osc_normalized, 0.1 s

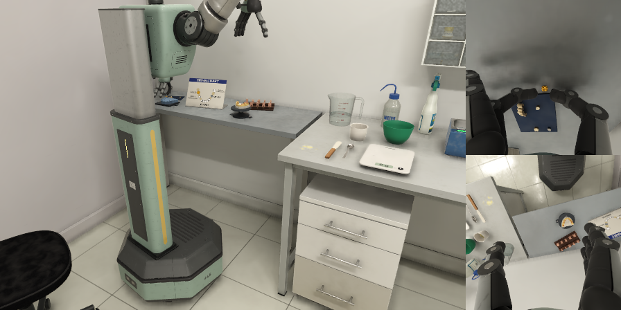R 384 -232 1227, 0 -1 -100, 0 100 -1, 126, tips 0 -75 145, 23 74 147, 0 74 147, -23 74 147. L 481 561 803, -7 -2 -100, 94 34 -8, 17, tips 0 19 129, 23 -101 131, 0 -16 130, -23 -102 129. Base. Camera -855 -1209 1350, 68 61 -41, 66 -75 -1

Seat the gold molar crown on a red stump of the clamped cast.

[0.000, 0.000, 0.000, 0.000, 0.000, 0.000, -1.00, 0.000, 0.000, 0.000, 0.000, 0.000, 0.000, 0.000, 0.000, 0.000, 0.000, 0.000, 0.000, 0.001, 0.000, -0.017, 0.000, 0.000, 0.000, 0.72, 0.000, 0.000, 0.000, 0.000, 0.000, 0.000, 0.000, 0.000, 0.000, 0.000, 0.000, 0.000, 0.000, 0.000, 0.000]
